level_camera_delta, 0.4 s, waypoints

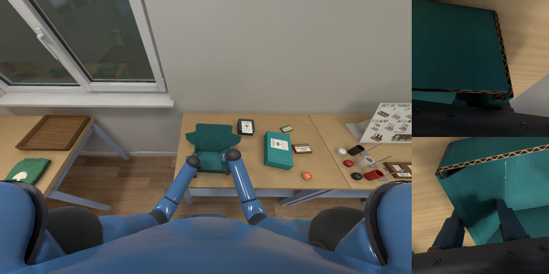R 146 833 402, 3 93 36, -100 0 7, 50. L -81 868 419, -6 87 49, -99 -11 7, 18. Base. Head 0 55. Camera 890, 0 82 57, 100 0 0

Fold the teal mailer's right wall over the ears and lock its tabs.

R511519504514499488479 L498508501502499503498 B500500500
